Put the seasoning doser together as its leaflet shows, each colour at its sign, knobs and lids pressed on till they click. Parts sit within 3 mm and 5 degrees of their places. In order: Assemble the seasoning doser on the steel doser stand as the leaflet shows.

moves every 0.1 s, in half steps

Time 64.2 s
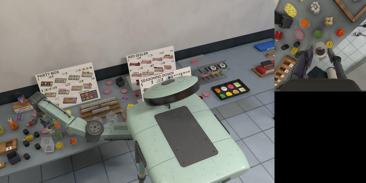C547 R365785451500600499587500451046e443746415

B501458500
B501456499
B501456499
B501456500
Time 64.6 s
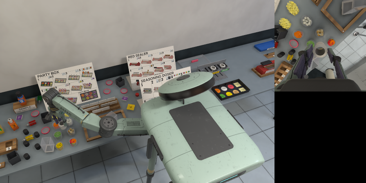C547 R382785458500600499587500451046e460746422

B501457500
B501459500
B501462499
B501464500
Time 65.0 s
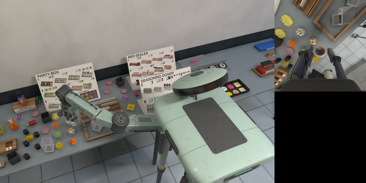C547 R398785465500600499587500451046e476746428

B501467500
B501472500
B500477499
B500481500
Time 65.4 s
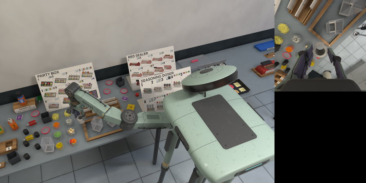C547 R409785469499600499587500451046e488746433

B500486500
B501491500
hold
hold
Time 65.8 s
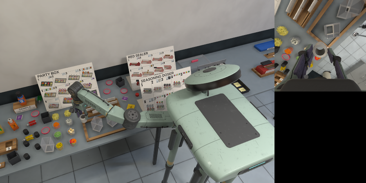C547 R412785470500600499587500451046e492746435

hold
hold
hold
R516500517500496500500
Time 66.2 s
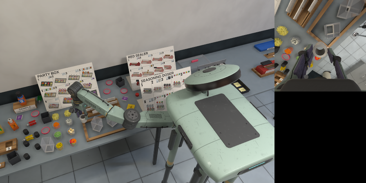C547 R412785470500600499587500451046e492746435

R533500534499494502500
R551498558496490502500
R565498573496486502500e505492489
R575498584497484501500e505488496
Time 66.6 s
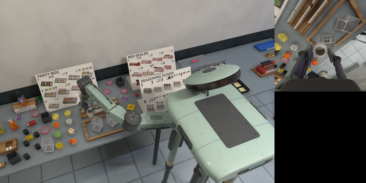C547 R423784484498600497591501459046e493746431

R575498580496484500500
R576498582496484500500
R575498584497484501500
R578498583497484501500e497490528
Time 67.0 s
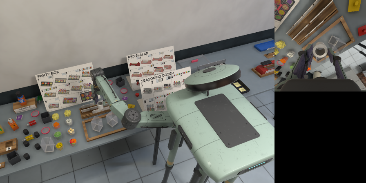C547 R439784502497600493595501470046e492744434

R580498580496486500500e498484534
R581496574496486500500e498486537
R586496574498486499500e498488537
R587496568498488499500e498488537
